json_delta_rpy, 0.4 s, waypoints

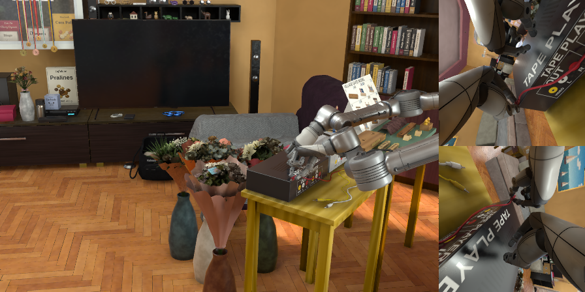R 796 118 112, 57 3 -82, -6 100 0, 7, tips 16 34 134, 17 67 136, 7 47 81, -11 43 72. L 716 245 112, 20 57 -80, -97 2 -23, 0, tips 16 -38 135, 18 -60 136, 7 -48 71, -11 -46 63. Base. Camera 10 1738 795, 54 -77 -33, -82 -58 1

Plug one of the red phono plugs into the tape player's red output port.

{"right": {"position": {"x": -0.7, "y": -0.1, "z": 0.7}, "grip": 0.06, "thumb": {"thumb_x": -0.3, "thumb_y": 0.0, "thumb_z": 0.0}, "index": {"index_x": -0.9, "index_y": 0.6, "index_z": 0.2}, "middle": {"middle_x": -0.1, "middle_y": -0.9, "middle_z": -0.6}, "ring": {"ring_x": 0.0, "ring_y": 0.7, "ring_z": -0.5}}, "left": {"position": {"x": 3.2, "y": -0.2, "z": -16.3}, "rotation": {"roll": 0.1, "pitch": -0.4, "yaw": -0.1}, "thumb": {"thumb_x": 1.1, "thumb_y": -8.4, "thumb_z": -2.9}, "index": {"index_x": 1.0, "index_y": 7.3, "index_z": -2.1}, "middle": {"middle_x": 0.0, "middle_y": 0.1, "middle_z": -0.4}, "ring": {"ring_x": 0.0, "ring_y": -0.1, "ring_z": -0.1}}}
